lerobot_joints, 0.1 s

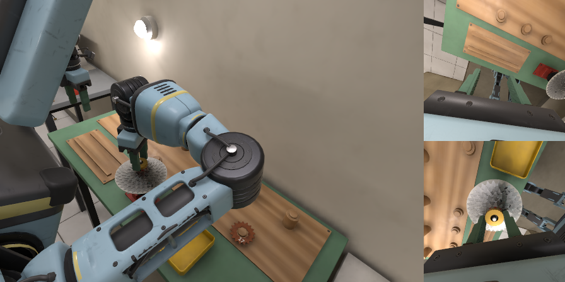R joints 131 15 -91 109 -75 89 -29, 391 -2 168, 0 0 -100, -84 -54 0, 39. L joints 128 67 -77 127 109 -106 74, 369 295 221, 1 -1 -100, 17 -99 1, 60. Torso joints 416. Base. Camera 139 -455 652, 61 49 -62, 69 -72 10
{"right_j1.pos": 130.5, "right_j2.pos": 15.2, "right_j3.pos": -90.8, "right_j4.pos": 108.6, "right_j5.pos": -75.3, "right_j6.pos": 88.5, "right_j7.pos": -29.5, "right_grip.pos": 35, "left_j1.pos": 128.4, "left_j2.pos": 66.7, "left_j3.pos": -77.2, "left_j4.pos": 127.3, "left_j5.pos": 109.3, "left_j6.pos": -105.6, "left_j7.pos": 73.7, "left_grip.pos": 55, "t1.pos": 416.5, "forward.pos": 0.0, "left.pos": 0.0, "turn_left.pos": 0.0}

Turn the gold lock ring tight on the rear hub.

{"right_j1.pos": 133.1, "right_j2.pos": 15.1, "right_j3.pos": -93.4, "right_j4.pos": 108.9, "right_j5.pos": -74.0, "right_j6.pos": 86.0, "right_j7.pos": -3.4, "right_grip.pos": 23, "left_j1.pos": 128.4, "left_j2.pos": 66.8, "left_j3.pos": -77.2, "left_j4.pos": 127.2, "left_j5.pos": 109.3, "left_j6.pos": -105.6, "left_j7.pos": 73.7, "left_grip.pos": 55, "t1.pos": 416.7, "forward.pos": 0.0, "left.pos": 0.0, "turn_left.pos": 0.0}
